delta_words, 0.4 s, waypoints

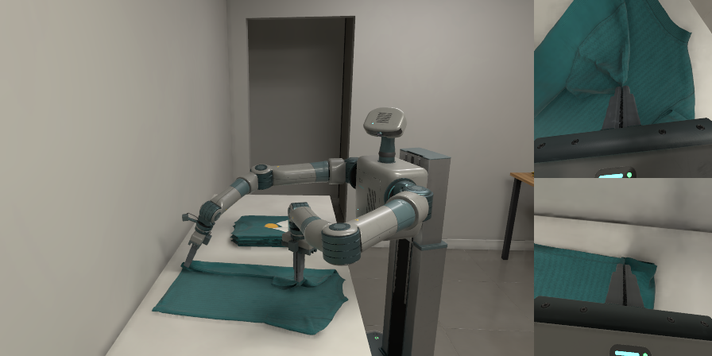R -342 773 1463, -42 91 5, 14 0 99, 3. L 111 744 1288, 0 100 0, 74 0 -68, 3. Base. Camera 819, 0 27 96, 100 1 0

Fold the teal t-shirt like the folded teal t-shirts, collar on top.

R left 1 down 15 near 5 close 1 L left 2 down 38 near 12 cw 1 close 1 B500500500
